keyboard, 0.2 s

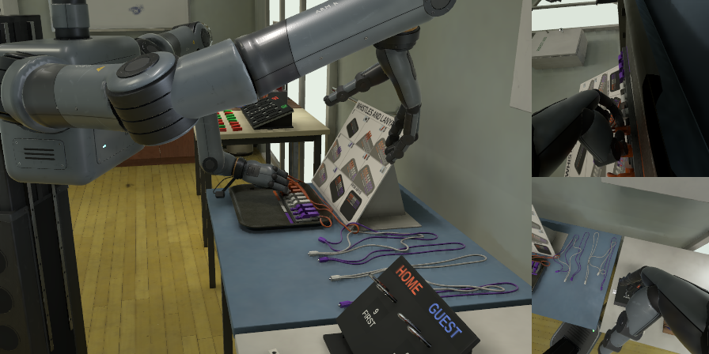R 146 172 825, -57 75 35, 79 61 0, 96, tips 17 -13 122, 29 106 123, 6 107 125, -18 107 121. L 55 526 1553, 76 51 40, -58 27 77, 0, tips 16 -33 108, 25 -55 109, 6 -44 68, -13 -41 61. Base. Camera 558, 0 30 95, 100 1 0

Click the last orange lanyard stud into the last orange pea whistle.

L> f2
